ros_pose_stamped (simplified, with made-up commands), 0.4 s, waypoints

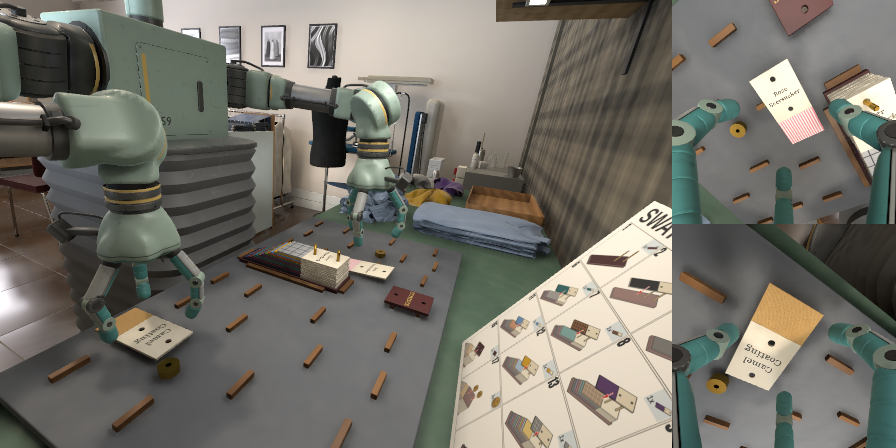R 315 -249 49, 0 0 -100, -5 100 0, 92, tips 0 -54 147, 46 27 147, -47 27 147. L 508 100 104, 8 0 -100, -3 -100 0, 92, tips 0 54 147, 46 -27 147, -47 -27 147. Base. Camera 693 -481 330, -39 86 -34, 90 44 8
right_pose: {position: {x: 0.3151, y: -0.2493, z: 0.0489}, orientation: {x: -0.026, y: 1.000, z: -0.001, w: 0.001}}
right_gripper: {position: 0.0919}
right_thumb: {thumb_x: 0.0000, thumb_y: -0.0542, thumb_z: 0.1467}
right_index: {index_x: 0.0465, index_y: 0.0270, index_z: 0.1469}
right_middle: {middle_x: -0.0466, middle_y: 0.0272, middle_z: 0.1467}
left_pose: {position: {x: 0.5077, y: 0.0996, z: 0.1044}, orientation: {x: 0.999, y: -0.015, z: 0.040, w: 0.001}}
left_gripper: {position: 0.0919}
left_thumb: {thumb_x: 0.0000, thumb_y: 0.0543, thumb_z: 0.1469}
left_index: {index_x: 0.0464, index_y: -0.0268, index_z: 0.1470}
left_middle: {middle_x: -0.0466, middle_y: -0.0271, middle_z: 0.1470}
base: {forward: 0.0000, left: 0.0000, turn_left: 0.000}

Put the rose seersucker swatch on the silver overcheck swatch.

right_pose: {position: {x: 0.3154, y: -0.2482, z: 0.0485}, orientation: {x: -0.026, y: 1.000, z: -0.001, w: 0.001}}
right_gripper: {position: 0.0925}
right_thumb: {thumb_x: 0.0000, thumb_y: -0.0547, thumb_z: 0.1465}
right_index: {index_x: 0.0470, index_y: 0.0275, index_z: 0.1469}
right_middle: {middle_x: -0.0470, middle_y: 0.0273, middle_z: 0.1467}
left_pose: {position: {x: 0.5179, y: 0.1097, z: 0.0361}, orientation: {x: 0.999, y: -0.018, z: 0.048, w: -0.001}}
left_gripper: {position: 0.0924}
left_thumb: {thumb_x: 0.0000, thumb_y: 0.0543, thumb_z: 0.1471}
left_index: {index_x: 0.0467, index_y: -0.0271, index_z: 0.1470}
left_middle: {middle_x: -0.0470, middle_y: -0.0272, middle_z: 0.1470}
base: {forward: 0.0002, left: 0.0001, turn_left: 0.000}
